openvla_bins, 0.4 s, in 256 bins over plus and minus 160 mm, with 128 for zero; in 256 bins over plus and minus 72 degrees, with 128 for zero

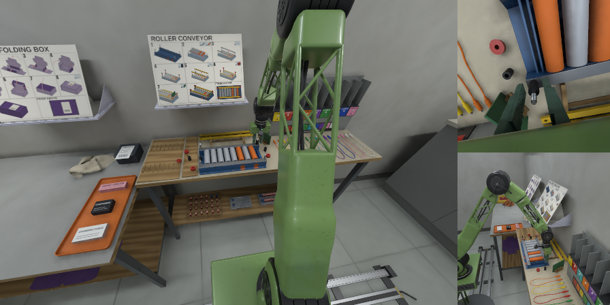R 175 -59 941, 0 74 67, -99 9 -11, 32. Base. Camera 627, 0 -75 -66

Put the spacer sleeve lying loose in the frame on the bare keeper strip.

128 116 116 128 128 128 80 128 128 128
